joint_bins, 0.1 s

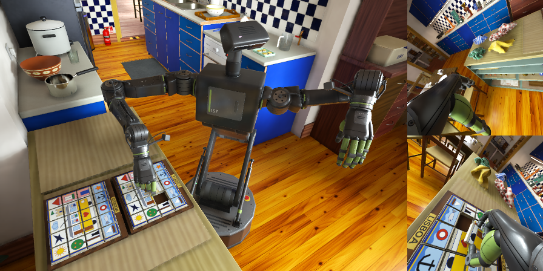R joints 88 57 -95 111 74 -50 21, 490 -174 53, 0 -1 -100, 79 62 -1, 27, tips 17 18 107, 16 76 108, 6 45 63, -10 42 56, -22 41 51. L joints 51 108 -15 115 106 -83 19, 326 430 311, 0 0 -100, -100 0 0, 96, tips 15 12 123, 21 -106 124, 4 -106 125, -13 -107 122, -28 -104 102. Torso joints 328. Base. Camera 1016 185 813, -75 -23 -62, -32 95 4

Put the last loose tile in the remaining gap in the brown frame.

126 121 129 123 132 130 118 31 128 128 128 128 128 128 128 128 128 128 128 128 128 128 128 128 128 128 128 128 128 128 255 128 128 128 128 128 128 128 128 128 128 128 128 128 128 128 128 128 128 128
